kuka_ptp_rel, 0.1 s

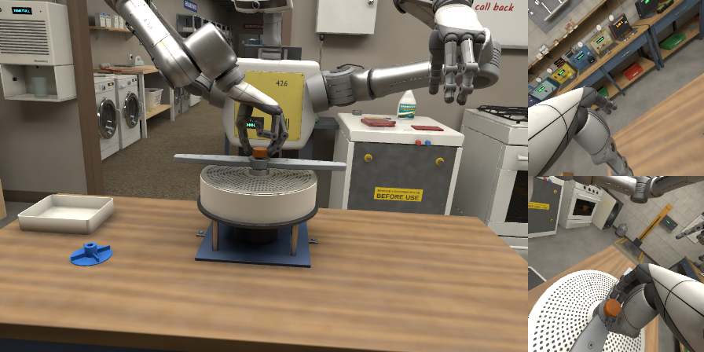R joints 124 48 -128 99 -4 41 97, 551 6 1037, 0 1 -100, -15 99 1, 30, tips 15 26 134, 26 73 135, 7 72 135, -11 44 71. L joints 84 74 -49 105 79 -89 49, 671 326 1185, 0 0 -100, -100 0 0, 104, tips 9 10 133, 26 -112 135, 6 -113 135, -11 -44 71. Torso joints 631. Base. Camera 1382 57 1245, -95 -5 -31, -6 100 4

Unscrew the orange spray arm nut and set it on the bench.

R: PTP_REL {A1 -1.11, A2 -0.90, A3 1.05, A4 -2.40, A5 -0.47, A6 4.09, A7 -3.12}
R: GRIP(27.4)
R: SET_thumb({thumb_x 0.1, thumb_y -1.0, thumb_z 0.1})
R: SET_index({index_x 0.0, index_y -1.7, index_z 0.0})
R: SET_middle({middle_x 0.0, middle_y 1.8, middle_z 0.2})
